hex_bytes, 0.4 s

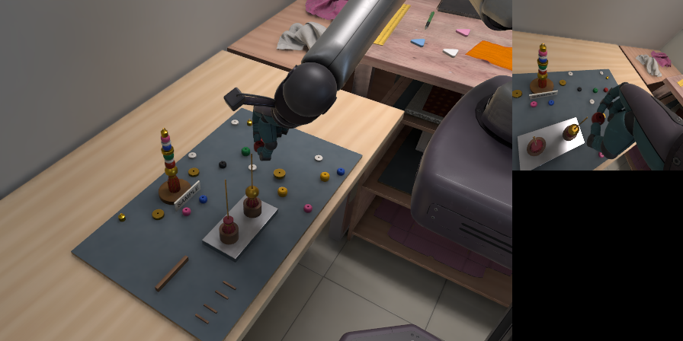R 3 561 654, -17 98 -3, -19 0 98, 8, tips 17 30 107, 18 62 108, 6 45 62, -10 43 56, -22 41 51. Base. Camera 1512, 0 68 73, 100 1 0

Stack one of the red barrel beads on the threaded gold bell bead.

8B87FB847800800800FFF800800800800800800800800800800800800800800800800800800
